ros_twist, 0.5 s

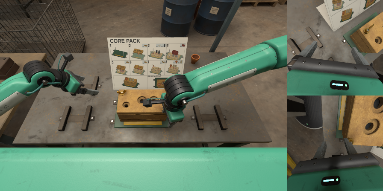R 349 -103 149, 0 0 -100, 97 25 0, 57. L 506 263 174, 41 -40 -82, -70 -72 0, 110. Base. Head 0 57. Camera 124 0 674, 54 0 -84, 0 -100 0

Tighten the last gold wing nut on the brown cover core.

right_twist: {linear: {x: 0.076, y: -0.018, z: -0.001}, angular: {x: -0.01, y: -0.01, z: 0.25}}
right_gripper: {position: 0.057}
left_twist: {linear: {x: 0.000, y: 0.001, z: 0.000}, angular: {x: 0.00, y: 0.00, z: 0.00}}
left_gripper: {position: 0.110}
cmd_vel: {linear: {x: 0.000, y: 0.000}, angular: {z: -0.002}}
head: {pan: 0.00, tilt: 0.00}
